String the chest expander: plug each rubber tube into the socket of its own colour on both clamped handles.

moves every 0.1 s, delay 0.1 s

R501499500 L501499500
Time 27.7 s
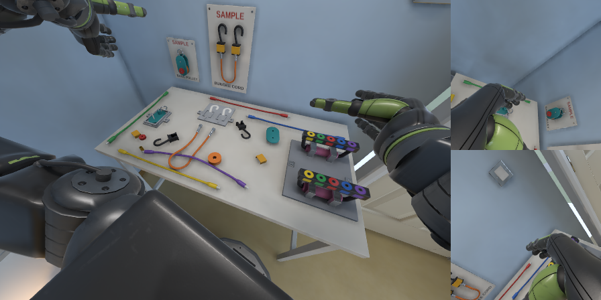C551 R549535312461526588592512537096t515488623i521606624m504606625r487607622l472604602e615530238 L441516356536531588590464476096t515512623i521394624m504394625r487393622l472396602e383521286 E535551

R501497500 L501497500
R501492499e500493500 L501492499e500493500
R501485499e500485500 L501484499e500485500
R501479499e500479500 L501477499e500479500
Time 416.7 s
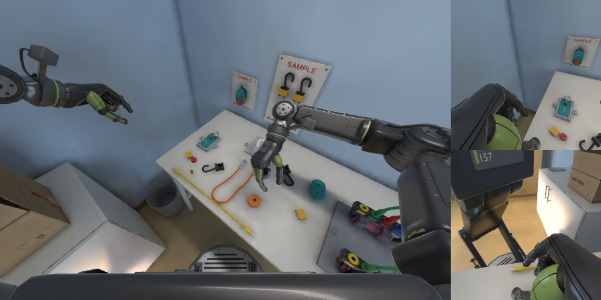C550 R531603303529580447412500453022t515521624i515572625m507543574r490540566l479539559e599556299 L422567343550586505509500400022t515479624i515428625m507457574r490460566l479461559e365548252 E500550

R482519478496482501500
R481523477496483501500
R481528477496484501500
R483530479497487501500e471519508
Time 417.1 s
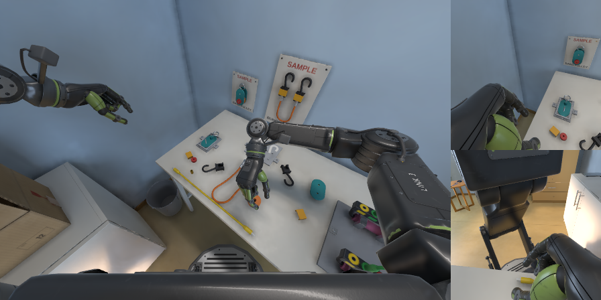C550 R523613294541577451427495431022t515521624i515572625m507543574r490540566l479539559e587563305 L422567343550586505509500400022t515479624i515428625m507457574r490460566l479461559e365548252 E500550

R486531483498490501500e476516505
R490531486
R493532489500498501500
R494532490
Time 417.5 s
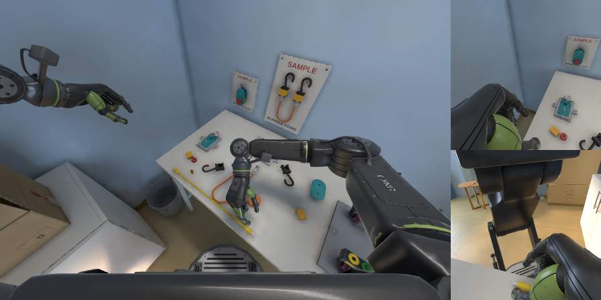C550 R517626287546576454436493423022t515521624i515572625m507543574r490540566l479539559e577571307 L422567343550586505509500400022t515479624i515428625m507457574r490460566l479461559e365548252 E500550

R495529491
R497517495
hold
hold
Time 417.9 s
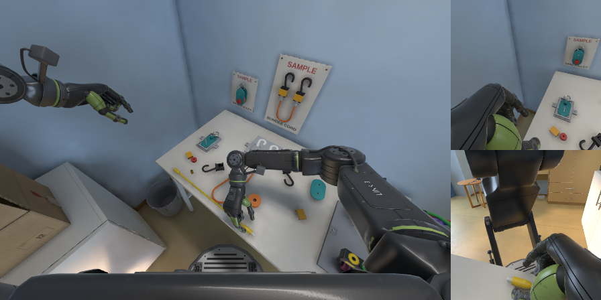C550 R515636285546576455437492423022t515521624i515572625m507543574r490540566l479539559e573578306 L422567343550586505509500400022t515479624i515428625m507457574r490460566l479461559e365548252 E500550

hold
R501499499
hold
R503500499 L503499498
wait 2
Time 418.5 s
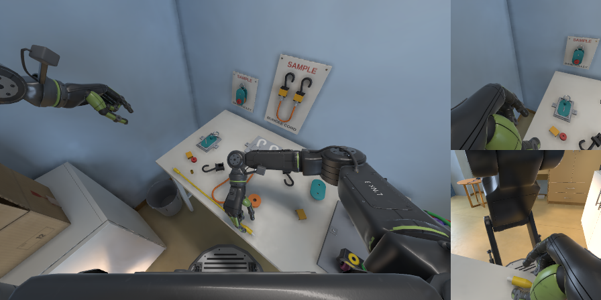C550 R516637285546576455437492423022t515521624i515572625m507543574r490540566l479539559e574578305 L423567343550586505509500400022t515479624i515428625m507457574r490460566l479461559e365548252 E500550

hold
R500503498t500504500i500495500
R499507497t500505500
R499509497
R499509498t500503500i500496499
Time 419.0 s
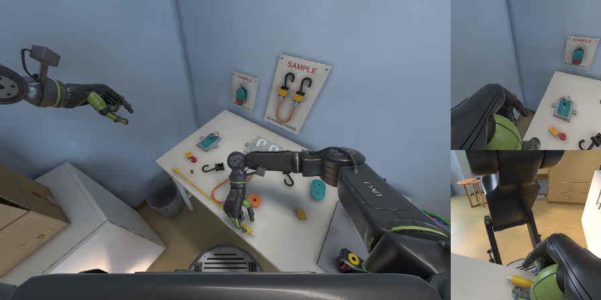C550 R515639284546576455437492423016t515525624i515568626m507543574r490540566l479539559e573580305 L423567343550586505509500400022t515479624i515428625m507457574r490460566l479461559e365548252 E500550

R500508498t501513497i502485496m500500498r500500498l500500499
R500507498t500505499i500494499m499500500r500500499l501500500
R500507499500499500500t501515496i502486496m500500498r500500498l500501498e494500501
R500507499t499493502i498509502m500500502r500500501l500500501
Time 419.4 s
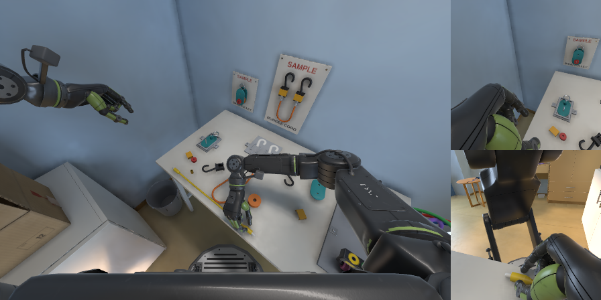C550 R515643284546576455437492423002t516533623i516558624m506543573r490540565l479539559e571582305 L423567343550586505509500400022t515479624i515428625m507457574r490460566l479461559e365548252 E500550

R501506500
R502506499t499488503i498513503
R501504499t500496501
R501502499t499497500i500501500
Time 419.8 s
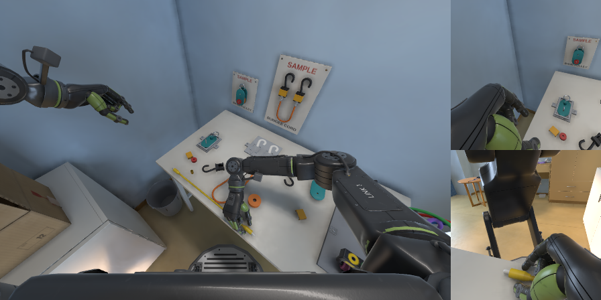C550 R515645284546576455437492422012t517529624i515567626m506543575r490540566l479539560e570582305 L423567343550586505509500400022t515479624i515428625m507457574r490460566l479461559e365548252 E500550

hold
Rt497497501i500499500
Rt496496501
R502503498
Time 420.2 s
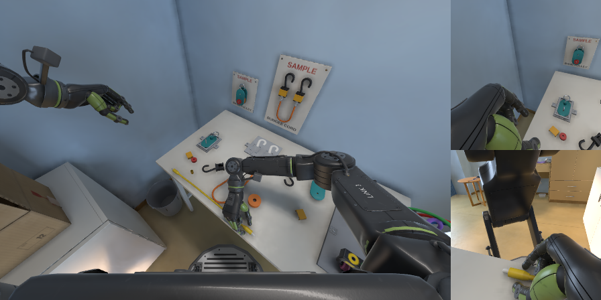C550 R514645284547576455437493422012t517529624i515567625m506543575r490540566l479539560e570583305 L423567343550586505509500400022t515479624i515428625m507457574r490460566l479461559e365548252 E500550

R503505498t495495501
hold
R503504498500500500500t493495501
hold
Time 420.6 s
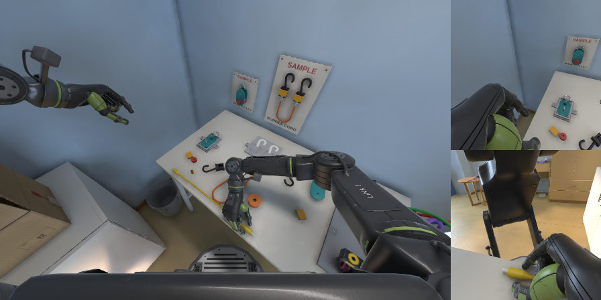C550 R514645284547576455437493422012t518529624i515567626m506543575r490540566l479539560e570583305 L423567343550586505509500400022t515479624i515428625m507457574r490460566l479461559e365548252 E500550

Rt492494501
Rt494501501i500494500
R504502497500499501500t496503500
R505500496500498501500t497504500i501493500
R504500496t497506500i501493500
Rt498505500i501494500
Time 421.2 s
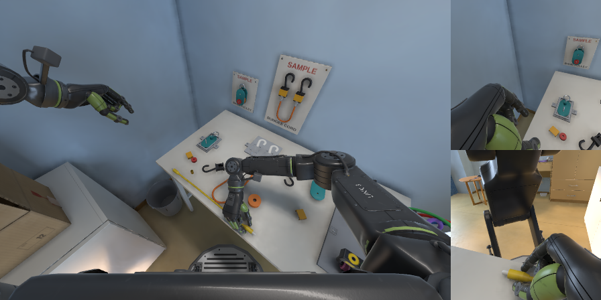C550 R515645284547576456438493421006t517531625i515561626m506543575r490540566l479539560e570582305 L423567343550586505509500400022t515479624i515428625m507457574r490460566l479461559e365548252 E500550

Rt498505498i500494498m500500499
Rt499514495i502485494m500500497r500500498l500501498
Rt500523490i504477489r500500497l501500497
Rt501526489i505476489m500500497l501500497
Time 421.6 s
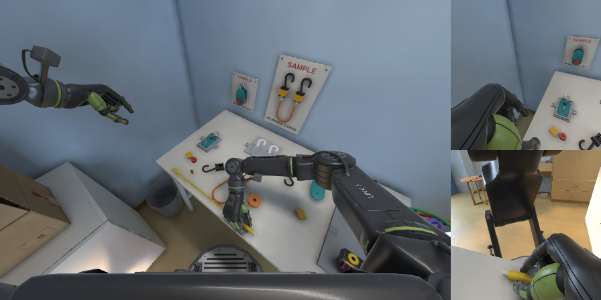C550 R515645284547576456439493421003t517533625i516558625m506543573r490540565l478539559e570582305 L423567343550586505509500400022t515479624i515428625m507457574r490460566l479461559e365548252 E500550

Rt501527489m500500497r500500497l501501497
Rt501526490i502476489m500500497r500500497l501500498
Rm500500497l500500498
Rm500500497r500500497l500500498
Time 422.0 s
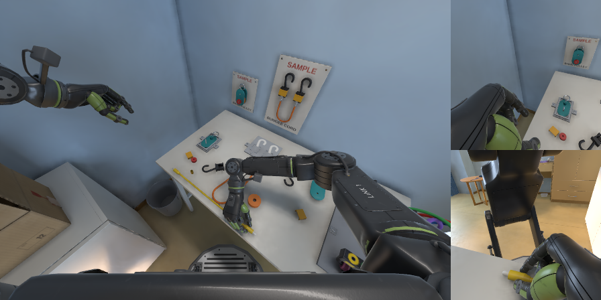C550 R515645284547576456439493421002t517533624i516557625m506543570r490540562l479540555e570582305 L423567343550586505509500400022t515479624i515428625m507457574r490460566l479461559e365548252 E500550

R501496499
R501491499m500500497r500501497l500501498
R501484499t501521492i503481492m500500497l500501498
R500479500t500513496i501488496m500500497r499501498
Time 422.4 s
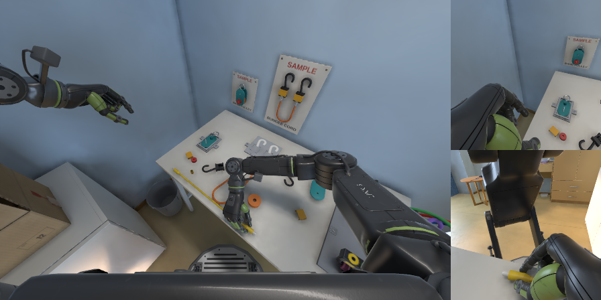C550 R515643284547577456439493421002t516534624i517558626m507544566r491541558l479540553e572581305 L423567343550586505509500400022t515479624i515428625m507457574r490460566l479461559e365548252 E500550

R496474503502501501500t501512496i501489496m500501498l500501499
R492470507504502503500r499501499l500501499
R488470510507503505500m500501499e502480508 L501499499
R484471513510504506500
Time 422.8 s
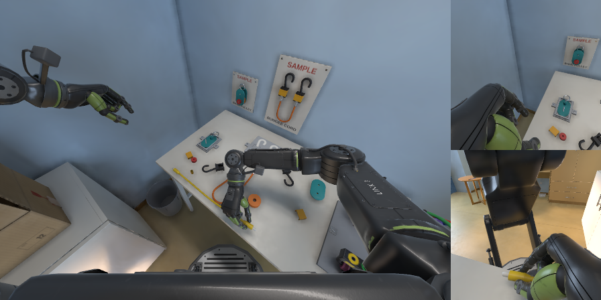C550 R513633285545579458438494422003t516533624i516559626m507544563r490541557l478542551e573577306 L423567343550586505509500400022t515479624i515428625m507457574r490460566l479461559e365548252 E500550

R483471514511504507500i501488496r500501499
R483471514511504507500
R483472513511505507500
R484472513511505507500
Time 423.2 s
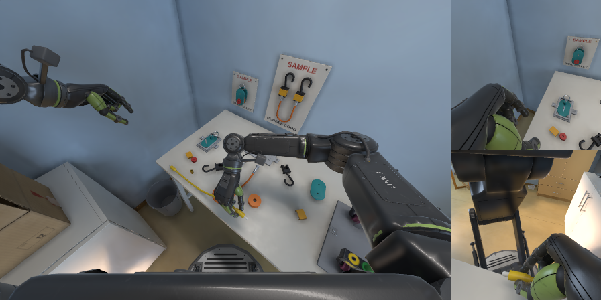C550 R504620292534589470433500426003t516533624i516559626m507545563r490542556l478542551e575566309 L423567343550586505509500400022t515479624i515428625m507457574r490460566l479461559e365548252 E500550

R483472514512505507500e501481504
R482473514512504507500t503512497e497479505
R482474514511504507500
R481474514511505507500
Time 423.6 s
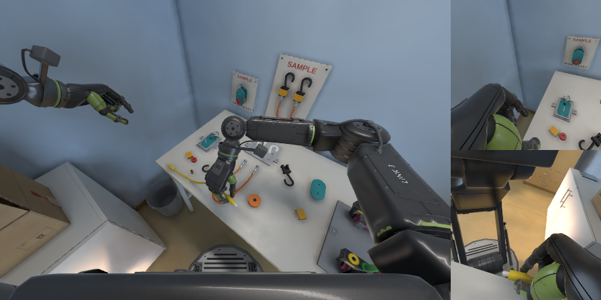C550 R497610298524595482428505430004t517533624i516559626m507545563r490543556l478542551e575560311 L423567343550586505509500400022t515479624i515428625m507457574r490460566l479461559e365548252 E500550

R480475514512505507500
R480477514512504507500
R480477515511504507500
R480477515511505507500t500512496
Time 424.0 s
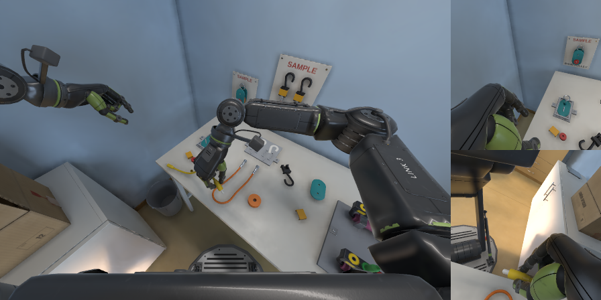C550 R487599306512599499423509437003t518533625i516559626m507545563r490543556l478542551e572552312 L423567343550586505509500400022t515479624i515428625m507457574r490460566l479461559e365548252 E500550

R480477515512505507500e493482503
R480477514512504507500
R480477514511504507500
R479477514511505507500
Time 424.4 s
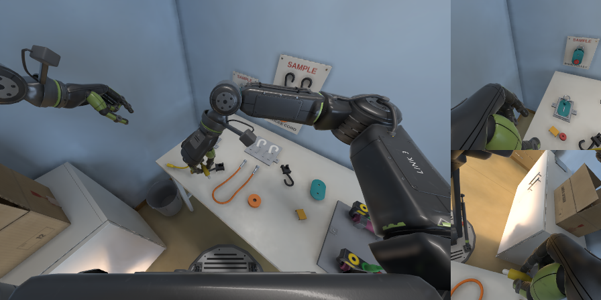C550 R478590313504599513418511443003t518534624i516559626m507545563r490543556l478542551e570546313 L423567343550586505509500400022t515479624i515428625m507457574r490460566l479461559e365548252 E500550

R480477514512505508500
R481477514512504508500
R482474513512504507500
R484471511512505507500
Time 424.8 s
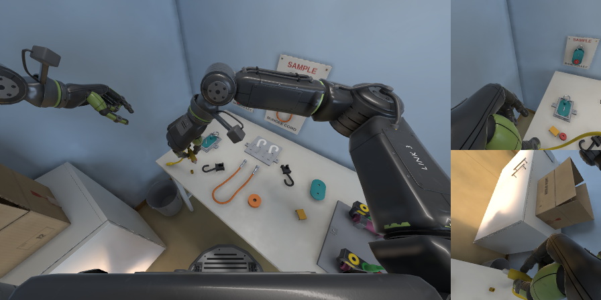C550 R468580321493595532413510452003t518534624i516559626m507545563r490543556l478542551e565539314 L423567343550586505509500400022t515479624i515428625m507457574r490460566l479461559e365548252 E500550

R488468507512505507500e496480498
R492466504512504507500e501477496
R495465502511504507500
R496465501511505507500
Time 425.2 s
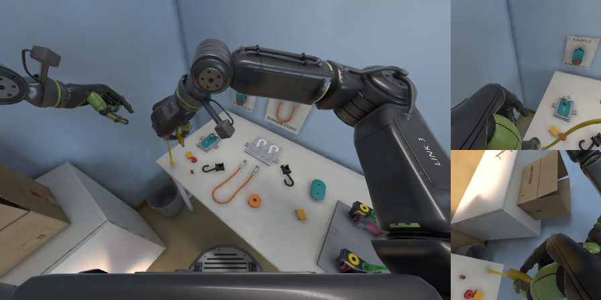C550 R463568324488588546409509458003t518534624i516559626m507545563r490543556l478542551e565532313 L423567343550586505509500400022t515479624i515428625m507457574r490460566l479461559e365548252 E500550

R497464501512505507500
R499464501512504507500t499512496 L501499499
R507465500512504507500
R518466500511505507500
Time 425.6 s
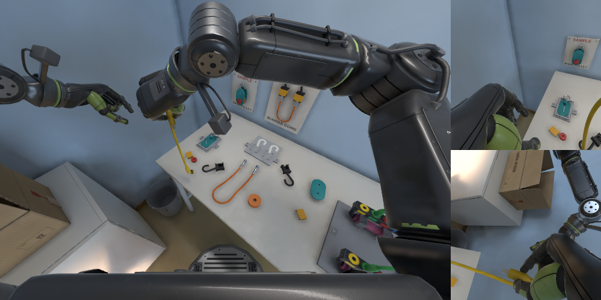C550 R461552326483577561406506466003t518534624i516559626m507545563r490543556l478542551e566524310 L423567343550586505509500400022t515479624i515428625m507457574r490460566l479461559e365548252 E500550

R526473500510504507500
R530482500509503506500
R526490499507503504500e525498491
R519493499505502502500
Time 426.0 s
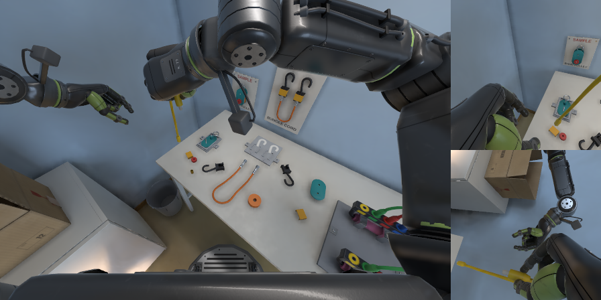C550 R471540327479564574404501473003t517534624i516559626m507545563r490543556l478542551e579521306 L423567343550586505509500400022t515479624i515428625m507457574r490460566l479461559e365548252 E500550

R510495499503501501500
R504498499
hold
hold
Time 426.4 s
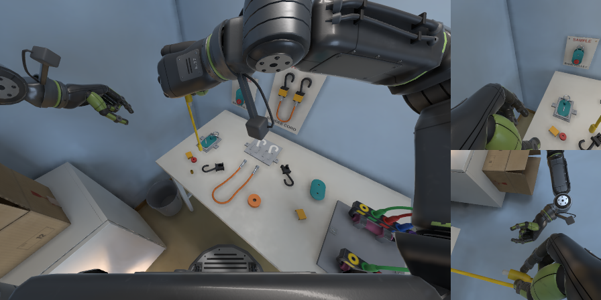C550 R474539327480561576403500474003t517534624i516559626m507545563r490543556l478542551e582521305 L423567343550586505509500400022t515479624i515428625m507457574r490460566l479461559e365548252 E500550

hold
hold
hold
R502499499 L502498498
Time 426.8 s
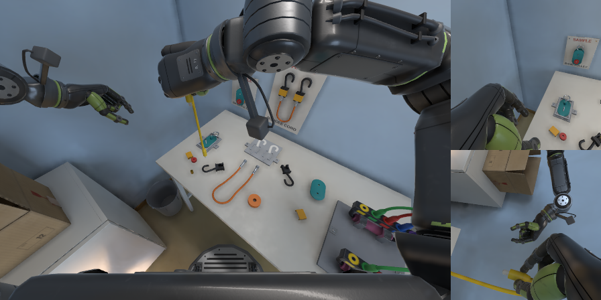C550 R475539327480562576403500474003t517534624i516559626m507545563r490543556l478542551e582521305 L423567343550586505509500400022t515479624i515428625m507457574r490460566l479461559e365548252 E500550

hold
L501498499
R501499498
hold
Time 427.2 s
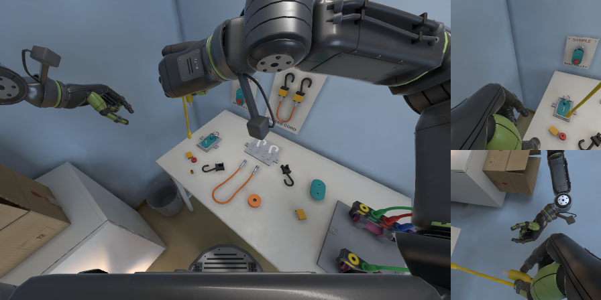C550 R475539327480562576403500474003t517534624i516559626m507545563r490543556l478542551e582521305 L423567343550586505509500400022t515479624i515428625m507457574r490460566l479461559e365548252 E500550

hold
B499500495
B497501487
B494501478
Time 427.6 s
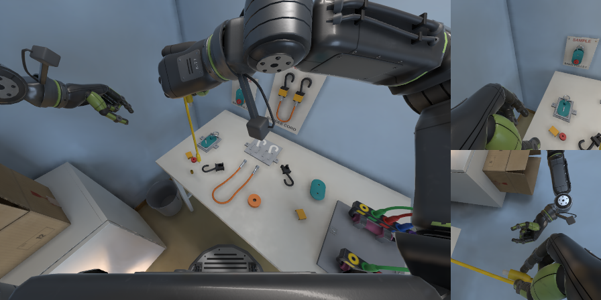C550 R475539327480562576403500474003t517534624i516559626m507545563r490543556l478542551e582521304 L423567343550586505509500400022t515479624i515428625m507457574r490460566l479461559e365548252 E500550

B491501469
B489502460
B487503451
B485503444
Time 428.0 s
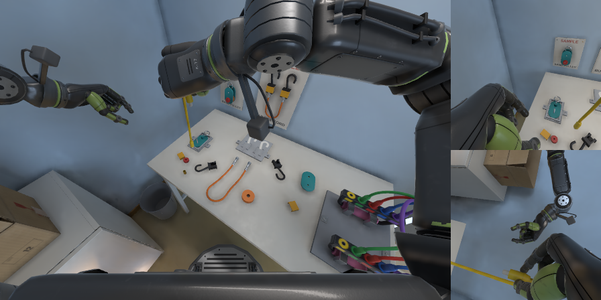C550 R475539327480562576403500474003t517534624i516559626m507545563r490543556l478542551e583521302 L423567343550586505509500400022t515479624i515428625m507457574r490460566l479461559e365548254 E500550

B484503439
B483503433
B481504427
B480504423
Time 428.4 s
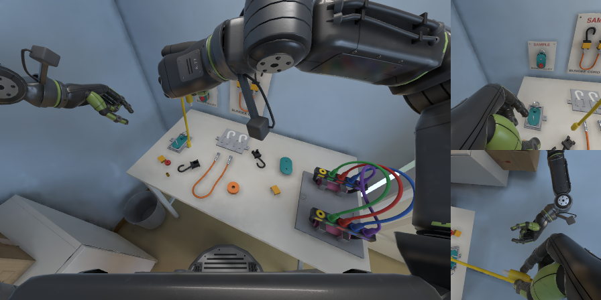C550 R475539327480562576403500474003t517534624i516559626m507545563r490543556l478542551e582521304 L423567343550586505509500400022t515479624i515428625m507457574r490460566l479461559e365548252 E500550

B479504420
B478505418
B478505418
B478505417
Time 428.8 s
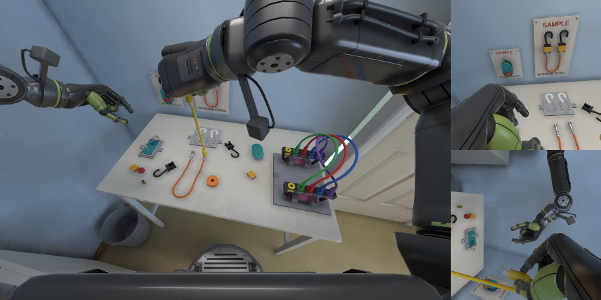C550 R475539327480562576403500474003t517534624i516559626m507545563r490543556l478542551e582521304 L423567343550586505509500400022t515479624i515428625m507457574r490460566l479461559e365548252 E500550

B479504420
B480504422
B480504425
B481504429
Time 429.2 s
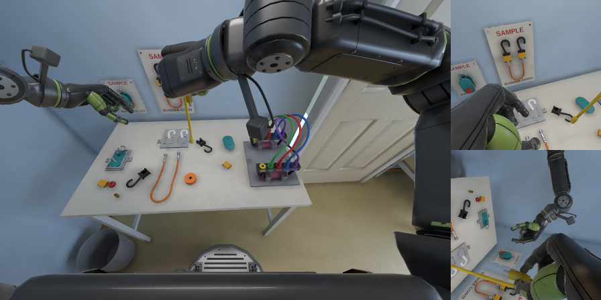C550 R475539327480562576403500474003t517534624i516559626m507545563r490543556l478542551e584521301 L423567343550586505509500400022t515479624i515428625m507457574r490460566l479461559e365548255 E500550

B483504434
B485503441
Rt501512497 B486503448
B488502455
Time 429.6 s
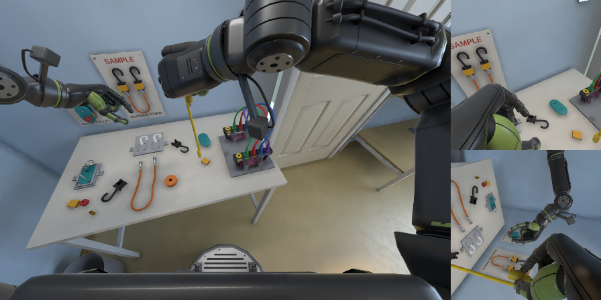C550 R475539327480562576403500474003t517534624i516559626m507545563r490543556l478542551e582521305 L423567343550586505509500400022t515479624i515428625m507457574r490460566l479461559e365548252 E500550

B490502463
B493501472
B495501481
B498500491
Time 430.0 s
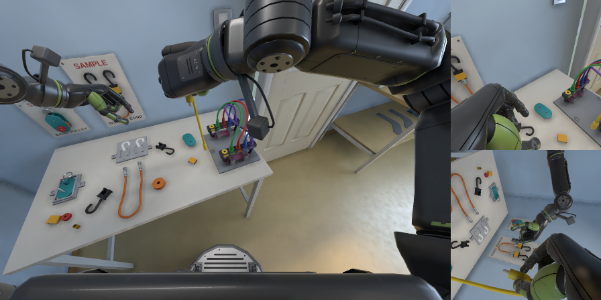C550 R475539327480562576403500474003t517533625i516559626m507545563r490543556l478542551e582521304 L423567343550586505509500400022t515479624i515428625m507457574r490460566l479461559e365548253 E500550

hold
hold
hold
hold
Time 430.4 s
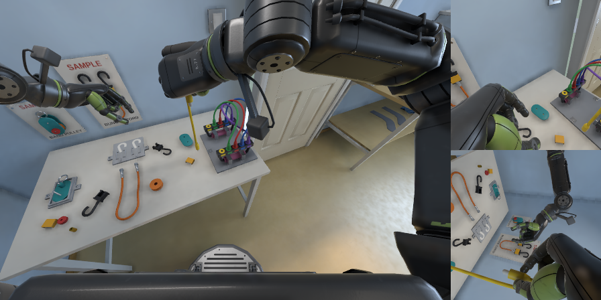C550 R475539327480562576403500474003t517533625i516559626m507545563r490543556l478542551e582521305 L423567343550586505509500400022t515479624i515428625m507457574r490460566l479461559e365548252 E500550

hold
R500502497500501500500 L506514494500498501500
R498506495500503500500 L510531489499495503500
R496511492500505500500 L512538487499494503500
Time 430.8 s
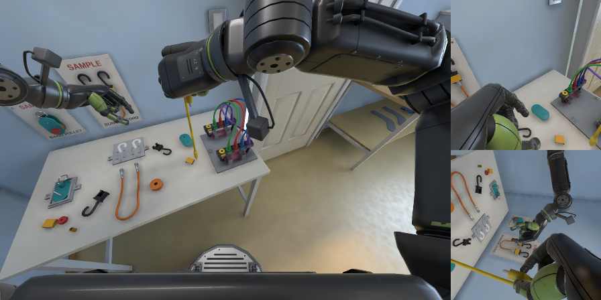C550 R475540327480562576403500475003t517533625i516559626m507545563r490543556l478542551e582521305 L423569342550587505510500401022t515479624i515428625m507457574r490460566l479461559e365548251 E500550

R494515490501506501500 L512537487500494503500
R493520489501507501500 L512537487499494503500
R493523489500508500500 L512537488499494503500
R494524490500507500500 L512537488499495503500
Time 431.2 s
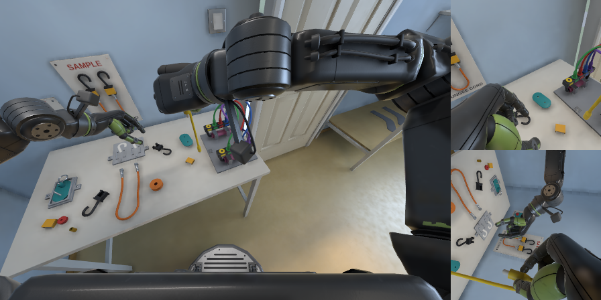C550 R472548323488561578401500484003t517533625i516559626m507545563r490543556l478542551e574522308 L428588337545589509520499402022t515479624i515428625m507457574r490460566l479461559e364550248 E500550

R495523492500506500500 L512537487499495504500
R498521494500504500500 L513537487499494504500
R500517496 L513536488500494503500
R501513498 L514535490500495503500
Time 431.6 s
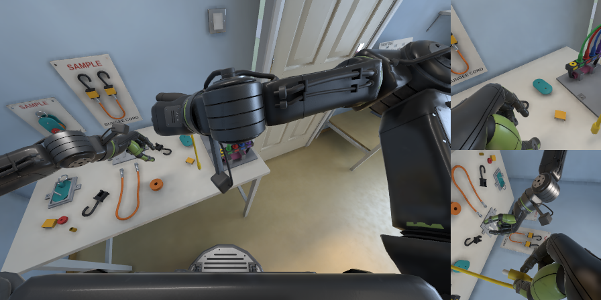C550 R470558320494562578400500492003t517533625i516559626m507545563r490543556l478542551e570526310 L433605332539591511528499404022t515479624i515428625m507457574r490460566l479461559e365554251 E500550

R501510499 L514533493499496503500
R501509499 L516531496499497502500
R501509498 L516529499500497501500e508517519
R501510498e498504501 L517526501
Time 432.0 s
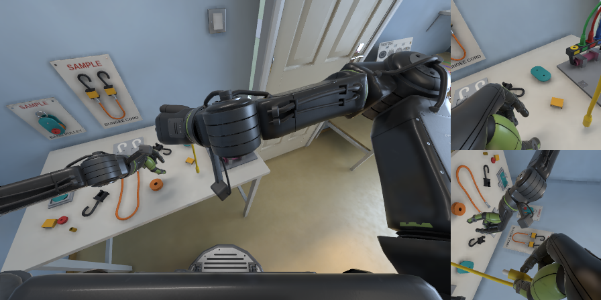C550 R470562320494562578400500492003t517533625i516559626m507545563r490543556l478542551e569528311 L438617329536592512533500406022t515479624i515428625m507457574r490460566l479461559e367560256 E500550

R501510499e498504501 L518523503500499501500
R501510499 L519522504
R501510499 L519520505
L512511504
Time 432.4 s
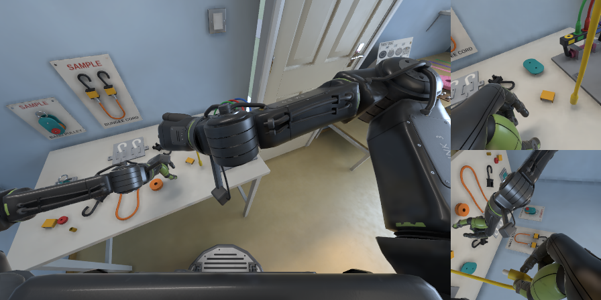C550 R470567320494562579400500492003t517533625i516559626m507545563r490543556l478542551e569531312 L446628331535593513535500406022t515479624i515428625m507457574r490460566l479461559e372568265 E500550

L504503501
R501499498
hold
hold
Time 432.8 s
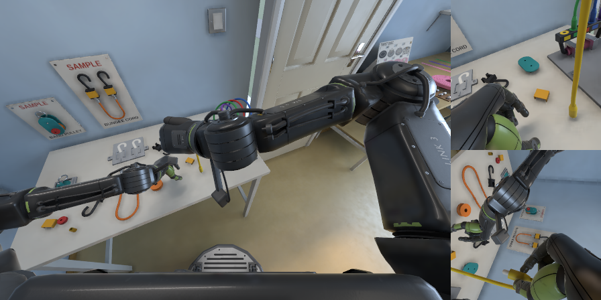C550 R470568320494562578400500492003t517533625i516559626m507545563r490543556l478542551e568532312 L448632332535593513535500406022t515479624i515428625m507457574r490460566l479461559e374571267 E500550

L501499499
R501499500
R501499500
L500499499
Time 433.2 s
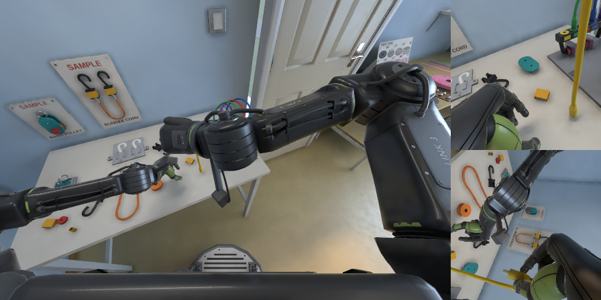C550 R469568320494562578400500492003t517533625i516559626m507545563r490543556l478542551e568532312 L448632332535593513535500406022t515479624i515428625m507457574r490460566l479461559e374571267 E500550

hold
hold
hold
L511503505500500499500t500498500i500502500
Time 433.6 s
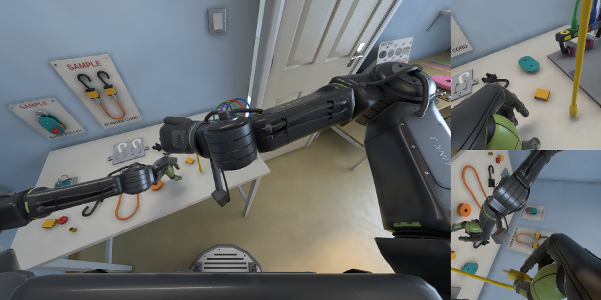C550 R470568320494562578400500492003t517533625i516559626m507545563r490543556l478542551e568532312 L448632332535593513535500406022t515479624i515428625m507457574r490460566l479461559e374571267 E500550

L521508511500500498500t500490498i501510498m500500498r500499499l500500499
L525510513499500498500t500498500i500503500m499500500r499500500l500500501
L524509513499500498500t501490498i501510498m500500498r500500499l500500499
L523508511t500501501i499498501m500499501r500500501l500500501
